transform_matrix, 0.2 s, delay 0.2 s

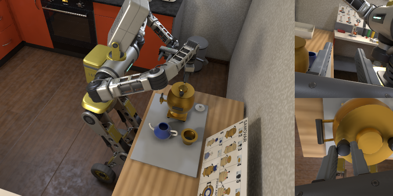R 398 139 268, 0 0 -100, 35 -93 0, 23. L 230 231 277, 1 -99 12, -100 -1 0, 40. Base. Camera 550 -925 1202, -23 65 -73, 93 38 5
right matrix: 0.935 0.355 0.004 0.398 0.355 -0.935 -0.002 0.139 0.003 0.003 -1.000 0.268; gripper: 0.023
left matrix: 0.003 -1.000 0.007 0.230 0.122 -0.007 -0.993 0.231 0.993 0.004 0.122 0.277; gripper: 0.040
base: 0.000 0.000 0.000

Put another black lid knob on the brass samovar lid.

right matrix: 0.936 0.351 0.005 0.398 0.351 -0.936 0.001 0.139 0.005 0.001 -1.000 0.265; gripper: 0.000
left matrix: 0.003 -1.000 0.007 0.229 0.122 -0.007 -0.993 0.231 0.993 0.004 0.122 0.277
